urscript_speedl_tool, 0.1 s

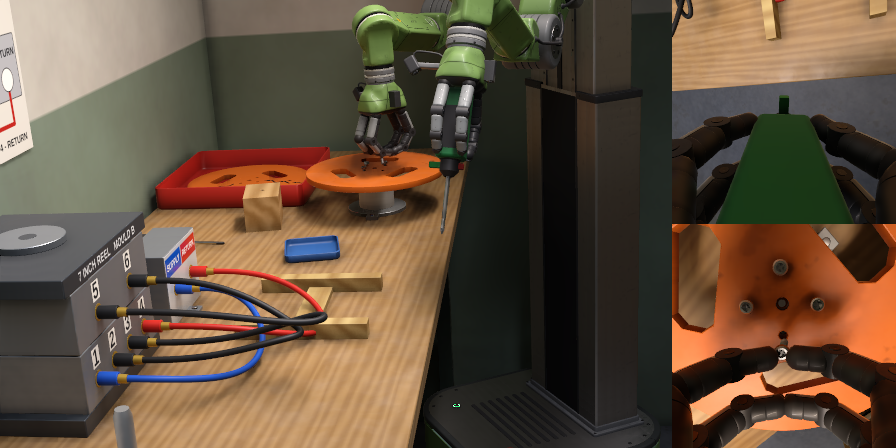R 65 498 2025, 3 100 -4, 82 0 57, 4, tips 18 -11 132, 18 9 131, -18 6 129, -18 -6 129. L 148 366 1509, -20 91 -38, 27 42 87, 35, tips 18 25 146, 18 -26 146, -18 -25 146, -18 24 146. Base. Camera 617, -2 30 95, 100 7 0

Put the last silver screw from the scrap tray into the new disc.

speedl(in_tool([-0.001, 0.001, 0.006, 0.00, 0.03, -0.01]), a=5) # right
rq_move(255) # right
set_thumb([0.000, 0.000, 0.000]) # right
set_index([0.000, 0.000, 0.000]) # right
set_middle([0.000, 0.000, 0.000]) # right
set_ring([0.000, 0.000, 0.000]) # right
speedl(in_tool([0.000, 0.000, 0.000, 0.00, 0.00, 0.00]), a=5) # left
rq_move(214) # left
set_thumb([0.000, 0.000, 0.000]) # left
set_index([0.000, 0.000, 0.000]) # left
set_middle([0.000, 0.000, 0.000]) # left
set_ring([0.000, 0.000, 0.000]) # left
set_base([0.000, 0.000, 0.00])
